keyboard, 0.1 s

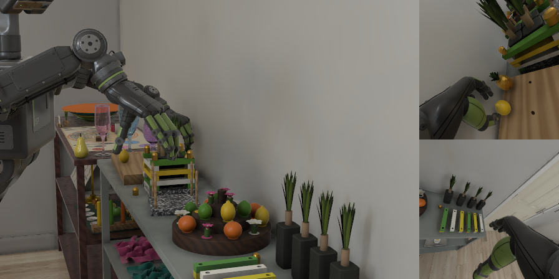R -124 261 1206, 0 100 0, 97 0 -24, 96, tips 15 -12 123, 21 106 124, 4 106 125, -13 107 122, -28 104 102. L -98 472 2274, 29 96 6, -75 18 64, 39, tips 15 -20 124, 23 -73 125, 6 -73 125, -10 -40 66, -21 -40 59. Base. Camera 580, 0 19 98, 100 -1 0

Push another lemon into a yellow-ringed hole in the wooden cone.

L> s1
